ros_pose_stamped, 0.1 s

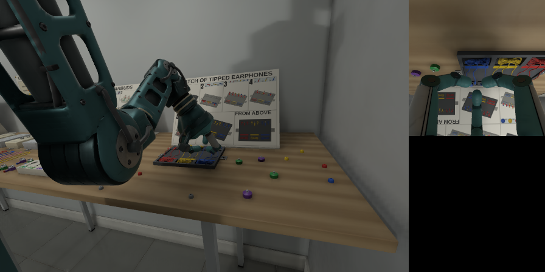R 304 345 52, 26 44 -86, -51 82 26, 21, tips 0 -20 137, 16 9 137, -15 9 137. Base. Camera 195 -172 255, 20 93 -30, 97 -24 -10
pose: {position: {x: 0.3043, y: 0.3450, z: 0.0524}, orientation: {x: -0.233, y: 0.935, z: 0.188, w: 0.188}}
gripper: {position: 0.0211}
thumb: {thumb_x: 0.0000, thumb_y: -0.0200, thumb_z: 0.1371}
index: {index_x: 0.0161, index_y: 0.0093, index_z: 0.1367}
middle: {middle_x: -0.0155, middle_y: 0.0089, middle_z: 0.1369}
base: {forward: 0.0000, left: 0.0000, turn_left: 0.000}

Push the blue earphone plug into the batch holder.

pose: {position: {x: 0.3092, y: 0.3496, z: 0.0572}, orientation: {x: -0.057, y: 0.943, z: 0.268, w: 0.190}}
gripper: {position: 0.0170}
thumb: {thumb_x: 0.0000, thumb_y: -0.0190, thumb_z: 0.1351}
index: {index_x: 0.0121, index_y: 0.0073, index_z: 0.1347}
middle: {middle_x: -0.0125, middle_y: 0.0069, middle_z: 0.1349}
